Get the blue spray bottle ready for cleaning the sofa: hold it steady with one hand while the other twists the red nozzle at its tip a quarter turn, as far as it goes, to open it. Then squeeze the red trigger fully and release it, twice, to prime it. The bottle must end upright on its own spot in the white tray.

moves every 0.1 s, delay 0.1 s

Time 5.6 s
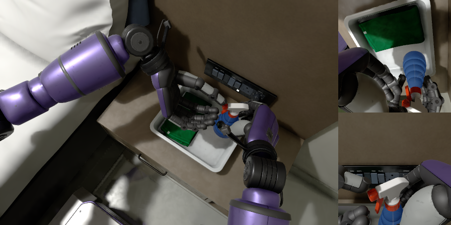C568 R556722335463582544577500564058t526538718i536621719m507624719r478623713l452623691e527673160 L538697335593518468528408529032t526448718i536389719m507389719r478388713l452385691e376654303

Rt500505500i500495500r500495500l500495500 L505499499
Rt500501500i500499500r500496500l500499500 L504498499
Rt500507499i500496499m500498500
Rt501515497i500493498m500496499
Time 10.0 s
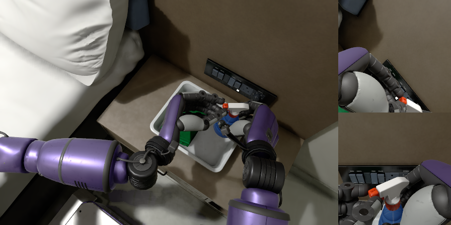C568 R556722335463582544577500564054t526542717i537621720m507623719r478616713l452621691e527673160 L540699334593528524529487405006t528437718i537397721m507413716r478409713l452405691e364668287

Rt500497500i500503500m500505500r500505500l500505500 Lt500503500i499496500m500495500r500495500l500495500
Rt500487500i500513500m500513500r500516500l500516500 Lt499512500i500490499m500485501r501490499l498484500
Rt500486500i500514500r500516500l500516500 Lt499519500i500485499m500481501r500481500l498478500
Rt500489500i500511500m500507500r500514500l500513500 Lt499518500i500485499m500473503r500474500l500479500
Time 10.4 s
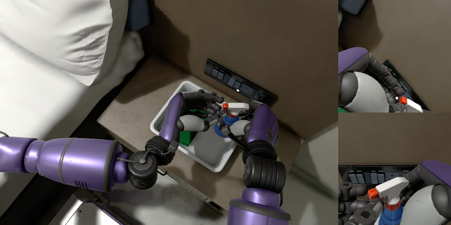C568 R556722335463582544577500564076t526532717i537633720m507635719r478631713l452636691e527673160 L540699334593528524529488405029t527448718i537388720m507398717r479397712l450390691e364668287

Rl500505500 Lt500510500m500482502l501485500
Lt500503500m500488502
Lm500496500
hold
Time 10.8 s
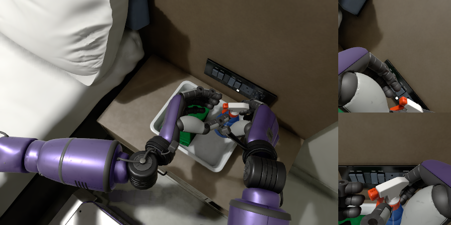C568 R556722335463582544577500564083t526527717i537636720m507637719r478637713l451640691e527673160 L540699334593528524529488405053t526458718i536378720m507379719r479377713l451375691e364668287

Li500501500
hold
hold
L499499499
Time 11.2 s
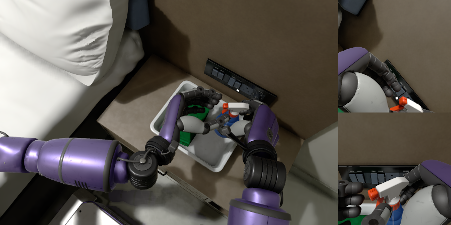C568 R556722335463582544577500564083t526527717i537636720m507637719r478637713l451640691e527673160 L540699334593528524529487405053t526458718i536379720m507379719r479377713l451375691e364668287

L495498499498500500500
Re504496507 L491498500496500500500e496498506
R498497499501503500500e501498505 L485497501494500500500e490498509
R497495498502507501500e494502502 L481495501493501500500
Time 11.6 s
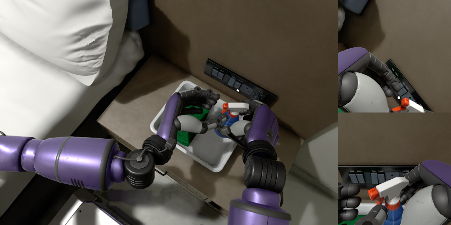C568 R556722335464581545578500563083t526527717i537637720m507637719r478637713l452640691e527673159 L536699334593530523529482406053t526458718i536379720m507379719r479377713l451375691e360668289

R495493497504511502500e486506499 L477492500490502500500
R495491497506515502500e480508498 L474489502489501500500
R494489497507519502500e474509500 L473486502488501500500e476504500
R493486497507521502500e470510503 L474484502488501500500e478511486
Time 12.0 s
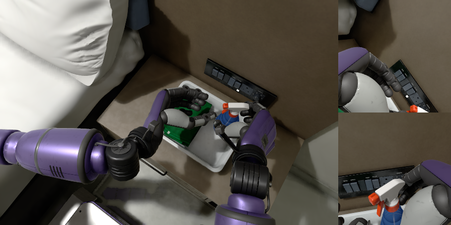C568 R555718334473576559590498543083t526527717i537637720m507637719r478637713l451640691e518677155 L525695334593534516528466410053t526458718i536379720m507379719r479377713l451375691e349669291

R492484497507522502500e470508507 L474480502488501499500e481510486
R493485498507522503500e473505511 L476478503489501499500e484503498
R494486499507519503500e478502514 L478477503490501499500e488496509
R496488499506516502500e485500515 L482477503491501499500e492494513
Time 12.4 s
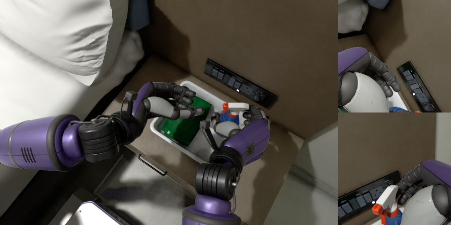C568 R554711334492568573599499511083t526527717i537637720m507637719r478637713l452640691e504681156 L514687335593536508527449418053t526458718i536379720m507379719r479377713l451375691e340671289

R498490499504512501500e493499514 L487481502494501500500e496494512
R498493500503508501500e499498513 L492487501496500500500e500495509
R499496501 L496493500
hold
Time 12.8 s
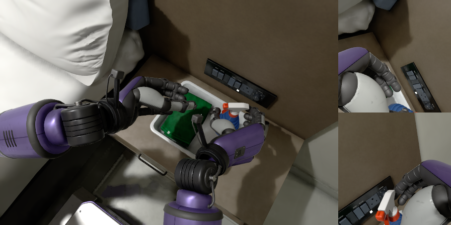C568 R554707334502564577600500497083t526527717i537637720m507637719r478637713l452640691e500681158 L510681335593537505527443423053t526458718i536379720m507379719r479377713l451375691e337670292

hold
hold
R499498499t500505500i500495500m500496500r500496500l500495500e509497506
R498498499t500506500r500495500e513496505
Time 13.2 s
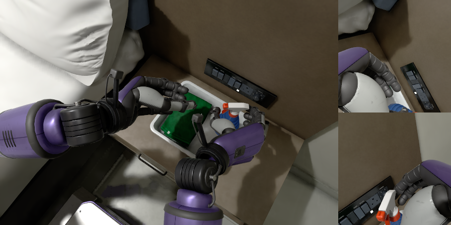C568 R554707334501564577600501498082t526528717i537636720m507636719r478636713l452640691e502681158 L510681335593536505527443422053t526458718i536379720m507379719r479377713l451375691e337670292

R499499499i500495500m500496501r500495500l500494500e510497506
Rt500504501i500494500m500496501r500495500l500494500e506498507
Rt500503500i500494500m500495500r500495500l500494500
Rt500503500i500494500m500494500r500495500l500494500
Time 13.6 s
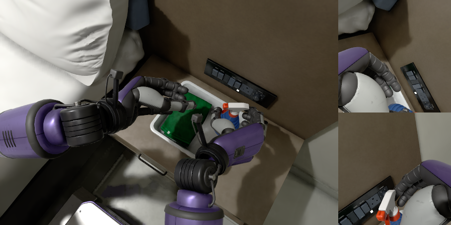C568 R554707334501564577600501498069t526534718i537628720m507630720r478629713l451631691e504681157 L510682335593536505527443422053t526458718i536379720m507379719r479377713l451375691e337670292

Rt500505500i500494500m500494500r500495500l500494500
Ri500494500m500495500r500495500l500495500
Rt500504500i500499500m500494500r500495500l501495500 L500499499
Rt500499500i500501500m500494500r500495500l501495500
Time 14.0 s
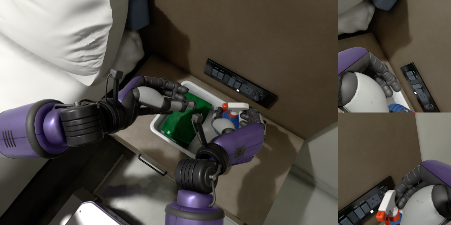C568 R554707334501564577600501498060t526537718i537623720m507623719r478623713l452625691e504681157 L510681335593536505527443422053t526458718i536379720m507379719r479377713l451375691e337670292

Rm500495500r500495500l500495500
Rm500495500r500495500l500495500
Rm500495500r500495500l500495500
Rm500495500r500495500l500495500
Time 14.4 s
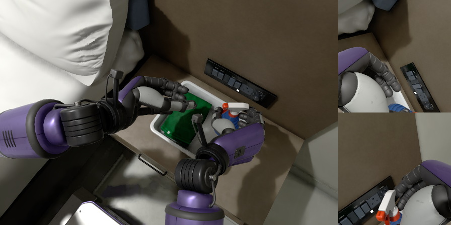C568 R554707334501564577600501498058t526536718i537625720m507617720r479617713l452618691e504681157 L510681335593536505527443422053t526458718i536379720m507379719r479377713l451375691e337670292

Rt500507499i500496499m500499499r500498500l500501500
Rt501517497i500491498m500497498l500502500
Rt502526495i500487498m500495498
Rt502527494i500487497m500492497
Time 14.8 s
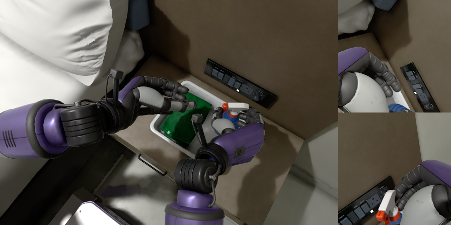C568 R554708334501564577600501498051t526541717i537621719m507616719r478615713l452618691e504681157 L510681335593536505527443422053t526458718i536379720m507379719r479377713l451375691e337670292

Rt502525495i499488498m500491498r500499500l500498500
Rt503522495i499488498m500490497r500497500l500497500
hold
Rt504520495i500490498m500491497r500497500l500497500
